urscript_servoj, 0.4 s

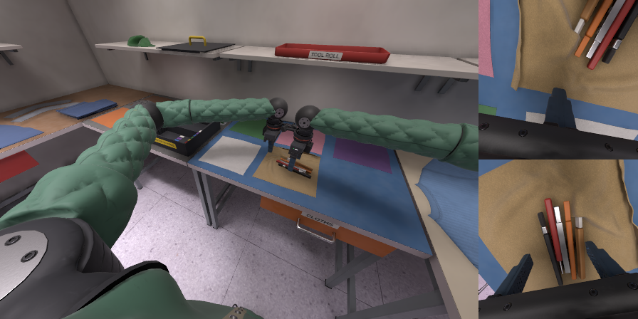R joints 92 27 -96 106 89 -84 0, 715 27 802, 0 0 -100, 98 -19 0, 86. L joints 84 42 -86 104 85 -90 -31, 774 152 791, 0 0 -100, -100 5 0, 0. Torso joints 503. Base. Camera 141 36 1270, 69 31 -66, 41 -91 0
servoj([1.5990, 0.4698, -1.6708, 1.8429, 1.5605, -1.4731, -0.0020]) # right
rq_move(57) # right
servoj([1.4585, 0.7276, -1.5076, 1.8128, 1.4760, -1.5751, -0.5370]) # left
rq_move(255) # left
set_torso([0.503])
set_base([0.000, 0.000, 0.0000])

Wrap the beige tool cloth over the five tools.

servoj([1.5900, 0.4667, -1.6807, 1.8259, 1.5516, -1.4628, -0.0025]) # right
rq_move(50) # right
servoj([1.4492, 0.7188, -1.5135, 1.8050, 1.4661, -1.5653, -0.5354]) # left
set_torso([0.507])
set_base([0.000, 0.000, 0.0001])
